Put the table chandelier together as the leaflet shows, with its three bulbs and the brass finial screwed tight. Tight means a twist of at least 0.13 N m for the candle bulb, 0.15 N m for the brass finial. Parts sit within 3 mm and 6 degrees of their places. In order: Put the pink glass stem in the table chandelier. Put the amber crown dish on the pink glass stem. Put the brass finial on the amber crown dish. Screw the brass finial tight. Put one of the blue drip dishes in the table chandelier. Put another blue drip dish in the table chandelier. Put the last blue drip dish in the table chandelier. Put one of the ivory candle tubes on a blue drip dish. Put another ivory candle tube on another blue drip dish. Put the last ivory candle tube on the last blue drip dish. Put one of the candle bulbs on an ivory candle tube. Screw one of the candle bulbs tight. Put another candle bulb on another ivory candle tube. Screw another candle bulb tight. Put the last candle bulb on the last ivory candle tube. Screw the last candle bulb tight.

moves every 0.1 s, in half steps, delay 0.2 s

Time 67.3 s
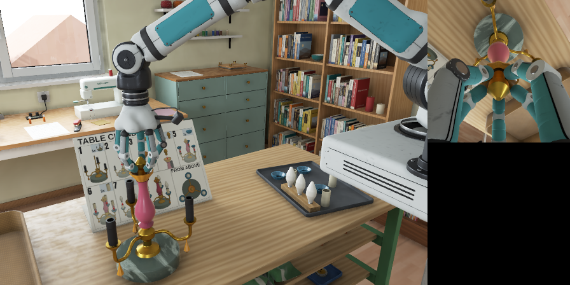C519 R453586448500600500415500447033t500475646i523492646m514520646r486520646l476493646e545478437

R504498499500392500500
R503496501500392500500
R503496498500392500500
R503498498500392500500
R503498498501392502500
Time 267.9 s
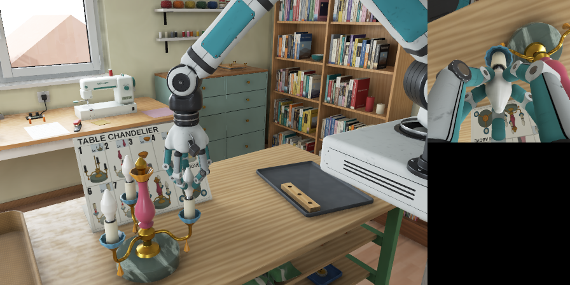C519 R482598449500600500431500572027t500478646i521493645m513518646r487517645l479493645e557466437

R502498499499608503500
R502498499499608503500
R502498499498608501500
R502498499500608500500
R502498499501608502500
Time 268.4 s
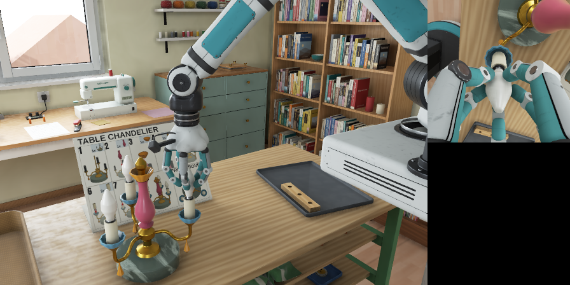C519 R482598449500600500523500597028t500478646i521493645m513518646r487517645l479493645e557466437

R502498499501608502500t500510495i485506491m492487492r509488492l514504493
R502498499499608503500t500505498i493503497m496494497r504494497l506502497
R502498499498608501500t500499500i499500500m499500500r499500500l500500501
R502498499500580500500i501500500m500501500l499500500
R502500499500538500500t500499500r499500500l499499500
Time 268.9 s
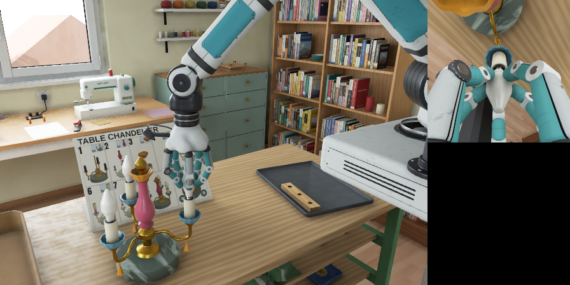C519 R482598449500600500594500534029t500478646i522493645m513518646r487518645l479493645e557466437

R502500499i501500499m500500499r500500499
Rt500498500i501499500m501501500r499501500l498499500
Rt500497500i503499500m501502500r498502500l498499500
Ri502499500m501502500r498502500
R504498499500472500500i501500500
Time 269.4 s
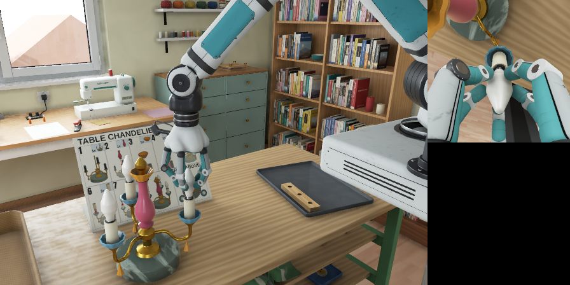C519 R482598449500600500600500508034t500475646i523492645m515520646r485520646l477492646e557466437

R504498499500430500500t500499500m501501500l499500500
R503498501501402502500t500499500i501500501m501501500l498500500
R502498499501394502500t500499500m501501500r500501501
R503496498500392500500t500499500i501499501l498499501
R504496499502392499500
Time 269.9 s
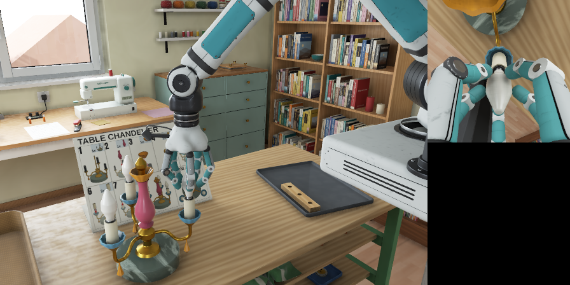C519 R482598449499600500582500557038t500473646i526492646m516522646r484522646l475492646e557466437

R503498501500392500500i501500500r500501500
R502498499500392500500
R503498501500392500500i501500500
R503498501500392500500
R503498501500392500500
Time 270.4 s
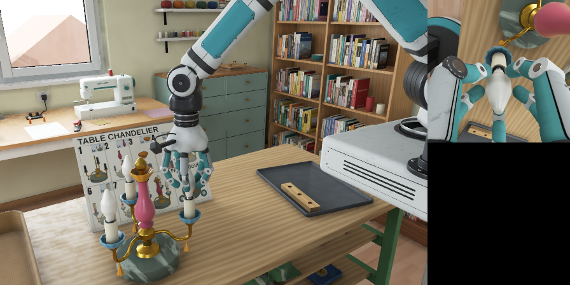C519 R482598449500600500497500600040t500472646i527491646m516523646r484523646l473491647e557466437

R502498499500394500500
R503498498500394500500
R503498498500392500500
R504498499500392500500
R503498501501392502500
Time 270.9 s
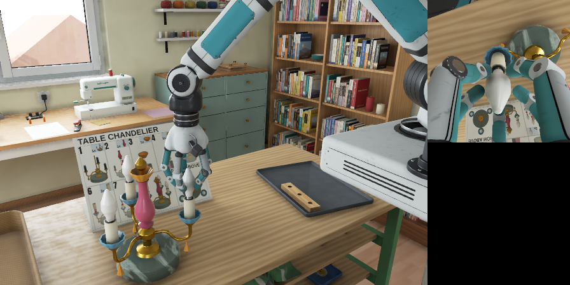C519 R482598449500600500415500552040t500472646i527491646m516523646r484523646l473491647e557466437

R503498501501392502500
R502496499502392499500
R503498498502392499500
R503498498500392500500
R504498499500394500500
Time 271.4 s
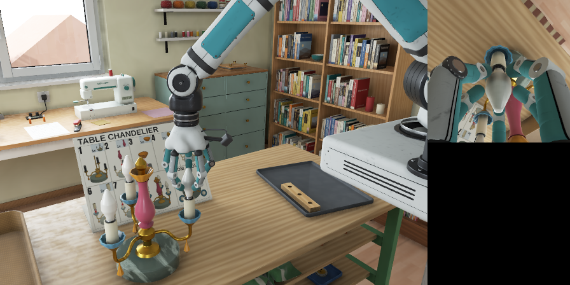C519 R482598449500600500410500457040t500472646i527491646m516523646r484523646l473491647e557466437

R503496501500394500500
R503498501500392500500
R502498499501392502500
R502498499501392502500
R504498499500392500500
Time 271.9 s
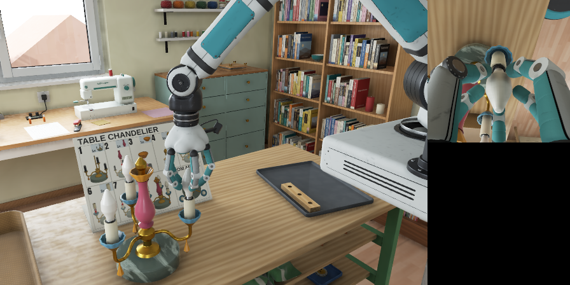C519 R482598449500600500487500401040t500472646i527491646m516523646r484523646l473491647e557466437

R504498499502392499500
R503498501500394500500t500502500i498501500m499498500r501498500l503501500
R502498499500394500500t500504500i496501500m498496500r502496500l505502500
R503498501500406500500t500504500
R503498498501444502500t500504500i496501500m497496500r503496500l504502499
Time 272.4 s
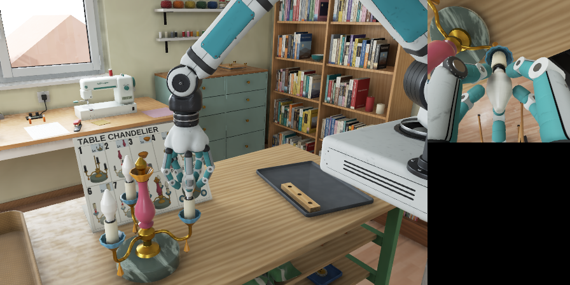C519 R482598449500600500576500435038t500473646i526492646m516522646r484522646l474491647e557466437

Rt500501499i498501499m498498499r502498499l503501498
R504498499500498500500t500504498i493502497m495493496r505494497l508503496
R503498501t500509495i487504493m492488492r508490493l513505493
Rt500510496i486505493m491488493r508489493l515505493
R502496499500514500500t500506497i491503495m494492495r506493495l510504495
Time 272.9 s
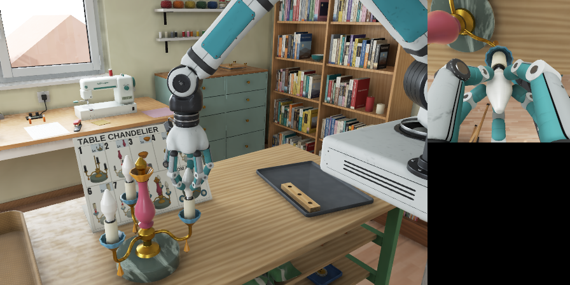C519 R482598449500600500593500464030t500477646i523492646m514519646r486518646l479493646e557466437

R503496501500552500500i491503496r505493496
R503496501501588502500
R503496501501606502500t500506497i490504495m493491495r505492495l511503495
R503496498498608501500t500508497i488505494m492489494r507490494l513503494
R503496498498608501500t500509496i486505493m491488493r508488493l515504493
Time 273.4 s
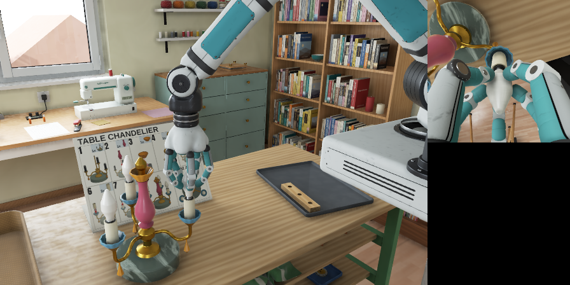C519 R482598449500600501569501427029t500478645i522492646m514519646r487518646l479494646e557466437

R504496499500608500500
R503496498500608500500r507489493
R503496498500608500500
R503496498500608500500
R503496498498608501500
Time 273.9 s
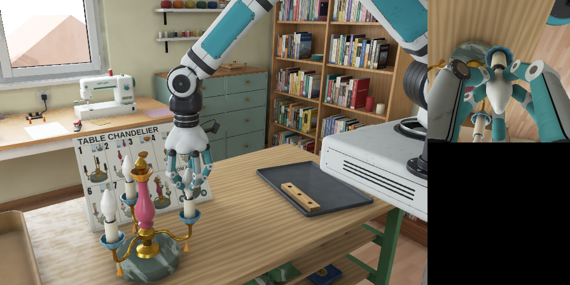C519 R482598449500600500476500403029t500478646i522492646m514518646r487518645l480493646e557466437

R503496498498608501500
R503496498500608500500
R502496499500608500500
R502496499498608501500i487506493l515504492
R502496499498608501500
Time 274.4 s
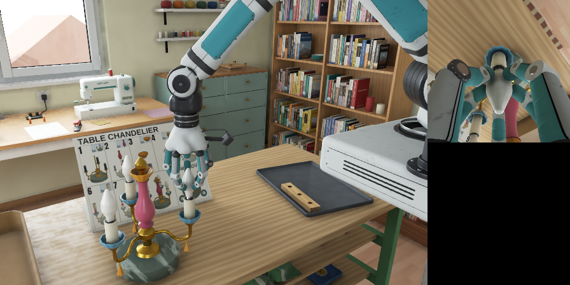C519 R482598449500600501406500467029t500478646i522492645m514518646r487518645l479493646e557466437

R502496499498608501500
R501496497501608502500
R501496497501608502500
R501496497499606503500
R502496499499606503500
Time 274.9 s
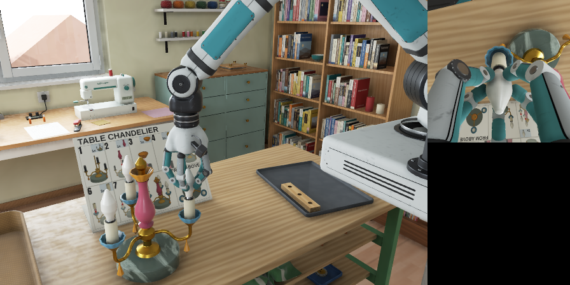C519 R482599449500600501421500561029t500478646i522493645m513518646r487518645l479493646e557467437

R502496499498608501500
R502496499500608500500
R502496499501608502500
R502496499501608502500
R502496499499608503500
